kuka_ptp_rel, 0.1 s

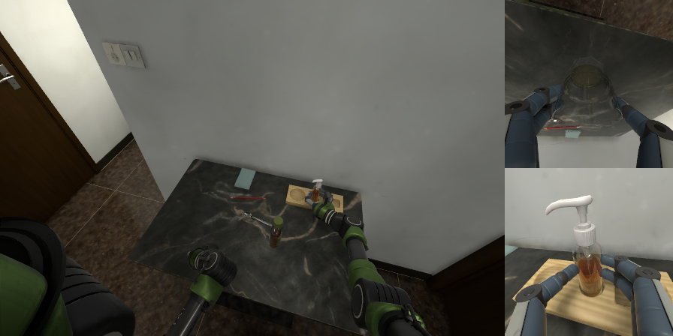R joints 0 29 37 91 -55 -9, 781 -94 69, 92 26 -30, 27 -96 0, 31, tips 0 -24 144, 12 25 146, -12 24 147. L joints -14 -25 121 -51 -89 -63, 385 265 68, 44 12 -89, -12 99 8, 68, tips 0 41 145, 12 -45 147, -12 -43 147. Torso joints 627. Base. Camera 110 22 884, 66 19 -72, 27 -96 0

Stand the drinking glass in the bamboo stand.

R: PTP_REL {A1 -0.18, A2 -0.26, A3 0.48, A4 0.13, A5 0.64, A6 0.15}
R: GRIP(16.2)
R: SET_thumb({thumb_x 0.0, thumb_y -10.1, thumb_z 5.0})
R: SET_index({index_x 0.0, index_y 7.9, index_z 3.8})
R: SET_middle({middle_x 0.0, middle_y 8.2, middle_z 3.0})
L: GRIP(53.6)
